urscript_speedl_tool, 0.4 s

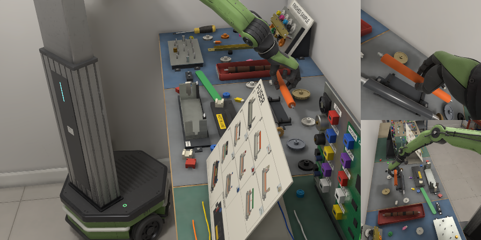R 292 741 1358, -3 100 -1, 100 3 8, 19, tips 15 30 124, 23 64 125, 6 64 125, -10 43 56. Base. Camera 843, -3 53 85, 100 6 0

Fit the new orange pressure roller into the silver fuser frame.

speedl(in_tool([0.002, -0.007, -0.089, -0.02, -0.02, 0.01]), a=5)
rq_move(243)
set_thumb([0.000, 0.000, 0.000])
set_index([0.000, 0.000, 0.000])
set_middle([0.000, 0.000, 0.000])
set_ring([0.000, 0.000, 0.000])
set_base([0.000, 0.000, 0.000])
